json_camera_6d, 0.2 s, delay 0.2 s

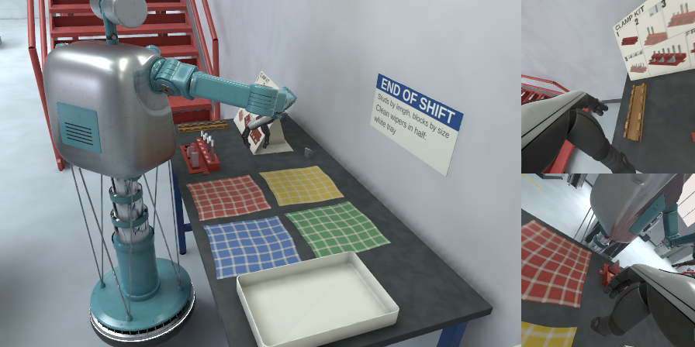R -16 -114 1628, -2 87 49, -100 -6 7, 48, tips 15 15 124, 21 78 125, 4 78 125. L -405 -369 1909, -2 87 49, -44 43 -79, 96, tips 15 12 123, 21 -106 124, 4 -106 125. Base. Camera 834, 2 -87 -49
{"right": {"position": [-0.016, -0.114, 1.628], "rotation": [-0.089, 0.489, -0.868, -0.996, -0.063, 0.066], "gripper": 0.048, "thumb": [0.015, 0.015, 0.124], "index": [0.021, 0.078, 0.125], "middle": [0.004, 0.078, 0.125]}, "left": {"position": [-0.405, -0.369, 1.909], "rotation": [0.897, 0.231, -0.377, -0.442, 0.428, -0.789], "gripper": 0.096, "thumb": [0.015, 0.012, 0.123], "index": [0.021, -0.106, 0.124], "middle": [0.004, -0.106, 0.125]}, "base": [0.000, 0.000, 0.000]}

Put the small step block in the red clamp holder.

{"right": {"position": [-0.016, -0.092, 1.640], "rotation": [-0.089, 0.489, -0.868, -0.996, -0.064, 0.066], "gripper": 0.048, "thumb": [0.015, 0.015, 0.124], "index": [0.021, 0.078, 0.125], "middle": [0.004, 0.079, 0.125]}, "left": {"position": [-0.406, -0.348, 1.921], "rotation": [0.897, 0.232, -0.376, -0.441, 0.430, -0.787], "gripper": 0.096, "thumb": [0.015, 0.012, 0.123], "index": [0.021, -0.106, 0.124], "middle": [0.004, -0.106, 0.125]}, "base": [0.000, 0.000, 0.000]}
